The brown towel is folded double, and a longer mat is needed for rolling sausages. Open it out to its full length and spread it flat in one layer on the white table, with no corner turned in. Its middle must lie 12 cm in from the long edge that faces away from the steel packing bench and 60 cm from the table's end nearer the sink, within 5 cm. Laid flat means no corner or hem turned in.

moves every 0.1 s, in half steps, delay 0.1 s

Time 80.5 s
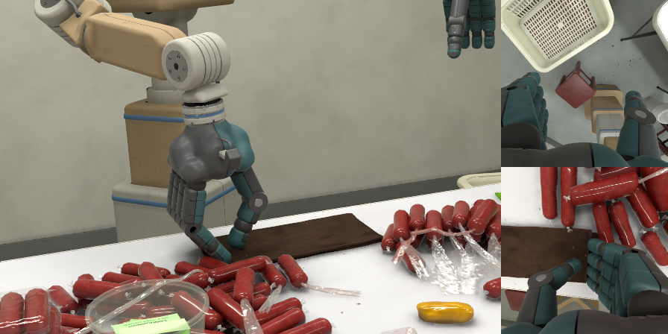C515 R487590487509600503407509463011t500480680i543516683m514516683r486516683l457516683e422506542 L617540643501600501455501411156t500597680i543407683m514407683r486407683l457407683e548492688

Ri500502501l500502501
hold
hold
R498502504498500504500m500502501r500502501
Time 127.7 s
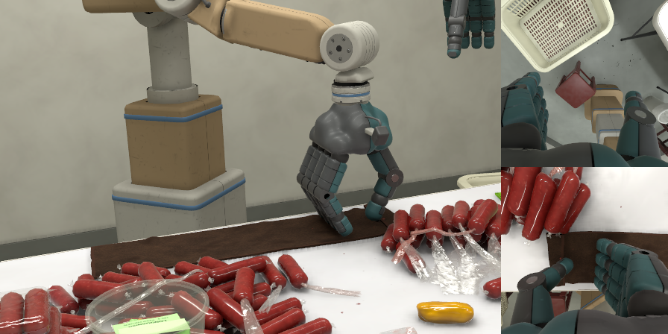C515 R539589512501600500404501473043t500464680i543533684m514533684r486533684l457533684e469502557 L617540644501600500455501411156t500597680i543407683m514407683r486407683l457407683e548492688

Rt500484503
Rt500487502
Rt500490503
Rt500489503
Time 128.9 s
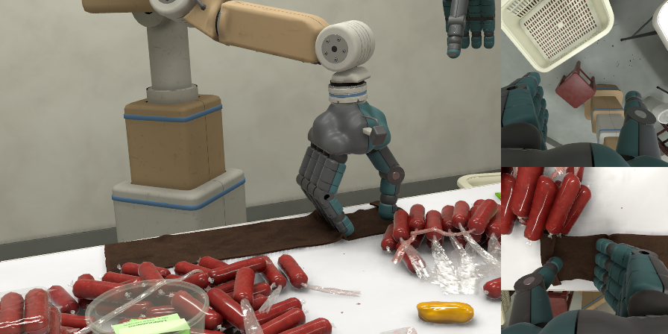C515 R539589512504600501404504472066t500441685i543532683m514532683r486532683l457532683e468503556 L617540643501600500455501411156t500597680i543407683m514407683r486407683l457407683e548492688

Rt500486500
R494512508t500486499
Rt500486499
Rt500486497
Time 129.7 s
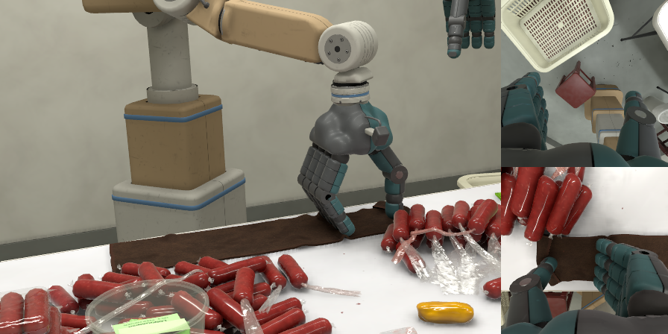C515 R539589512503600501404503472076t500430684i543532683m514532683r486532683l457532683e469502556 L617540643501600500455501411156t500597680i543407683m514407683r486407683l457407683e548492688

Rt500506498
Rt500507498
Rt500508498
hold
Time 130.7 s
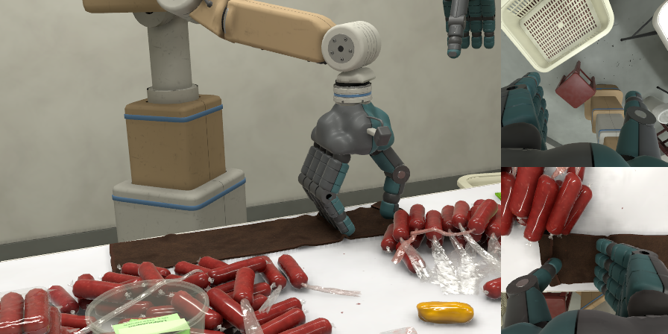C515 R539589512502600500404502472066t500441681i543532683m514532683r486532683l457532683e470501556 L617540644501600500455501411156t500597680i543407683m514407683r486407683l457407683e548492688

hold
hold
R490508506501502498500
hold
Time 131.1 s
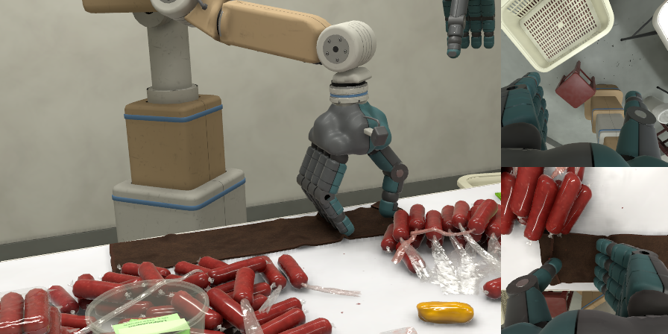C515 R539589512504600501404504472066t500441680i543532683m514532683r486532683l457532683e468502556 L617540644501600500455501411156t500597680i543407683m514407683r486407683l457407683e548492688

hold
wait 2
R496494503500500500500
hold
hold
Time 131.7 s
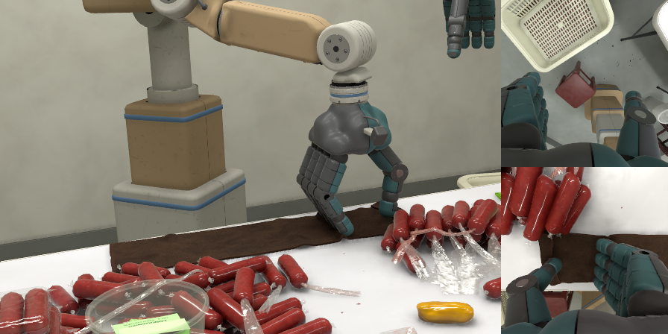C515 R539589512503600501404503473066t500441680i543533683m514533683r486533683l457533683e468502556 L617540643501600500455501411156t500597680i543407683m514407683r486407683l457407683e548492688

hold
hold
R496500504
R496502504
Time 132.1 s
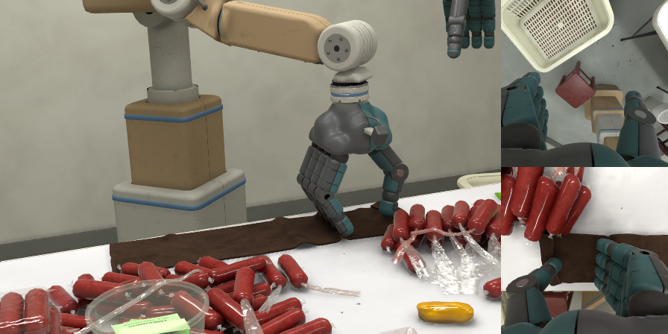C515 R539589512503600501404504473067t500441680i543533683m514533683r486533683l457533683e468503556 L617540643501600501455501411156t500597680i543407683m514407683r486407683l457407683e548492688

R496504504501500498500
R496506504
hold
hold
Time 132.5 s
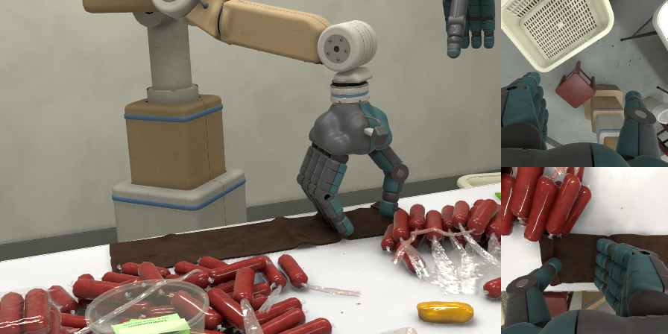C515 R539589512503600501404504473067t500441680i543533683m514533683r486533683l457533683e468502556 L617540644501600500455501411156t500597680i543407683m514407683r486407683l457407683e548492688

Rt500486500
Rt500500504
Rt500501504
Rt500501504
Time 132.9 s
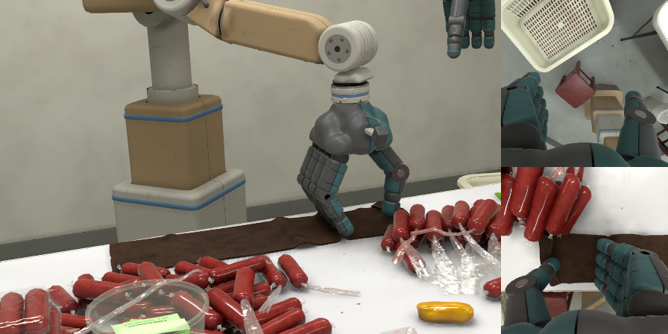C515 R539589512503600501404503473073t500435681i543533683m514533683r486533683l457533683e469502556 L617540644501600500455501411156t500597680i543407683m514407683r486407683l457407683e548492688

R494506504500500496500t500497502
Rt500493501
Rt500492501
Rt500492501
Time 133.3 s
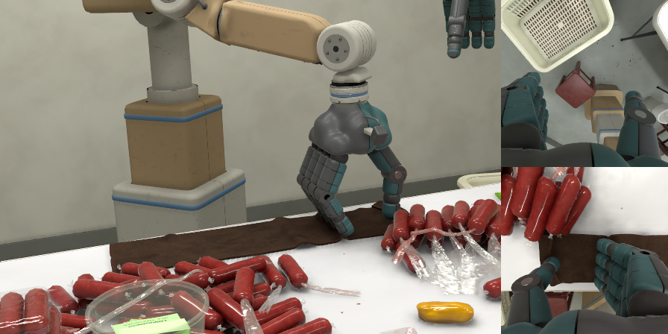C515 R539589512504600501404504473073t500435685i543533683m514533683r486533683l457533683e468502556 L617540644501600500455501411156t500597680i543407683m514407683r486407683l457407683e548492688

Rt500492501
Rt500491500
Rt500490499
Rt500489499
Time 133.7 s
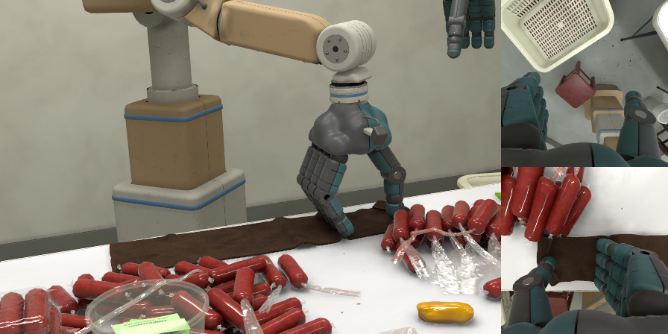C515 R539589512504600501404504473080t500427686i543533683m514533683r486533683l457533683e468502556 L617540644501600500455501411156t500597680i543407683m514407683r486407683l457407683e548492688

Rt500489498
Rt500489498
Rt500489497
Rt500489497
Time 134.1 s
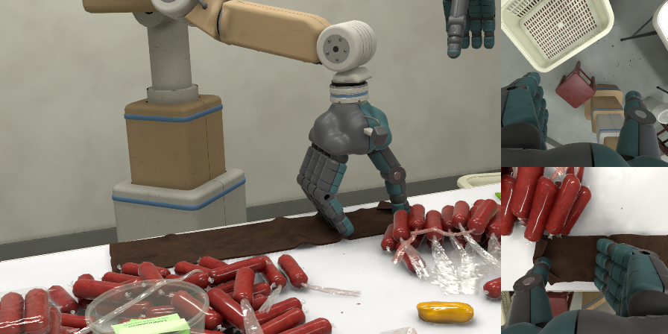C515 R539589512504600501404504473092t500416684i543533683m514533683r486533683l457533683e468502556 L617540644501600500455501411156t500597680i543407683m514407683r486407683l457407683e548492688

Rt500486495
Rt500483492
Rt500483491
hold
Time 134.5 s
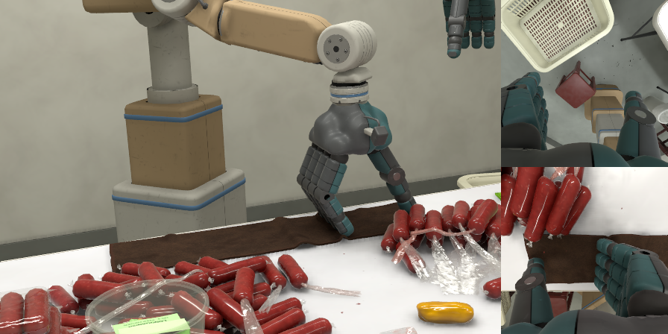C515 R539589512504600501404504473106t500402680i543533683m514533683r486533683l457533683e468502556 L617540644501600500455501411156t500597680i543407683m514407683r486407683l457407683e548492688

hold
hold
hold
hold
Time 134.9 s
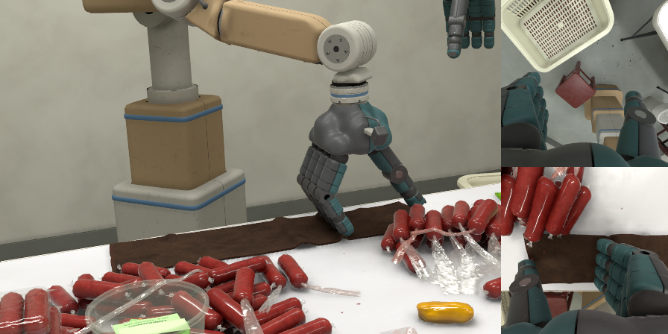C515 R539589512504600501404504473117t500390673i543533683m514533683r486533683l457533683e468502556 L617540644501600500455501411156t500597680i543407683m514407683r486407683l457407683e548492688

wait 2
R493492505
R491474504501498498500
R480456499501496498500
R466448496
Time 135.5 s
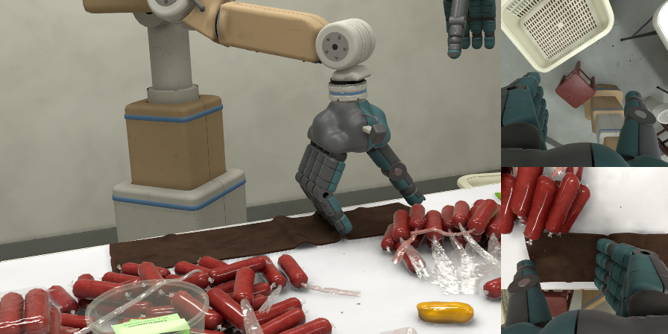C515 R539587512504600501404504472118t500390672i543534683m514534683r486534683l457534683e466504556 L617540643501600501455501411156t500597680i543407683m514407683r486407683l457407683e548492688

R437456491
R416468485
R403484480
R400492477
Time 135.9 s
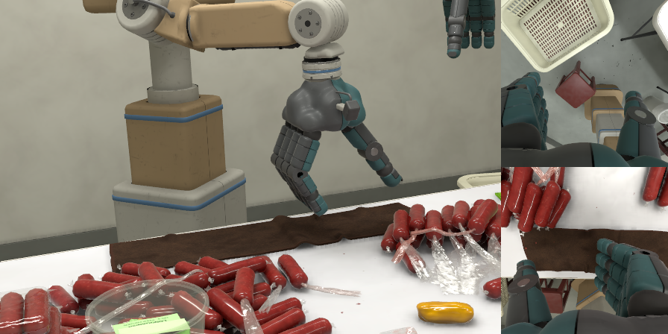C515 R526579510505600501404505471119t500389672i543534684m514534684r486534684l457534684e450510553 L617540643501600501455501411156t500597680i543407683m514407683r486407683l457407683e548492688

R398496476
R398496476
R398496476
R401496475
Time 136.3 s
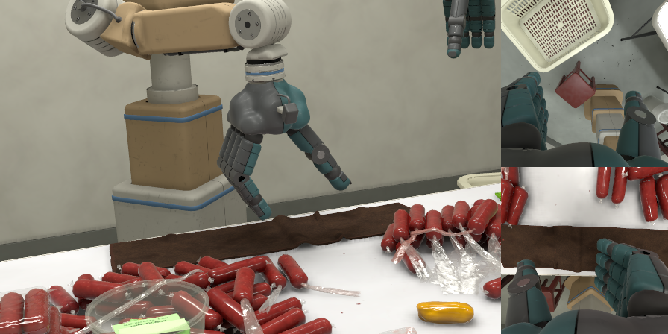C515 R504579504505600501404505471119t500389672i543534684m514534684r486534684l457534684e429512549 L617540643500600501455501411156t500597680i543407683m514407683r486407683l457407683e548492688

R401496475
R401496475
R401496475
R401498475
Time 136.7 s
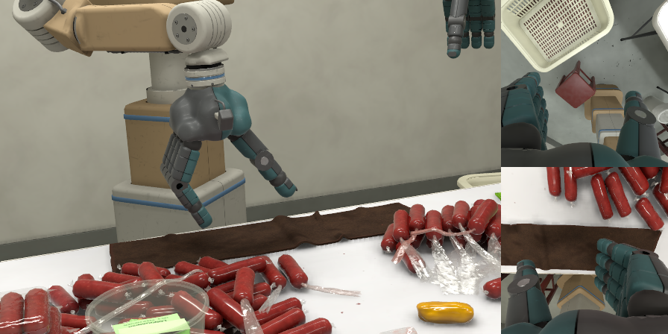C515 R482579498505600501404505471119t500389672i543534684m514534684r486534684l457534684e409507544 L617540643501600501455501411156t500597680i543407683m514407683r486407683l457407683e548492688

R409506477
R420514478
R437524482
R456530489
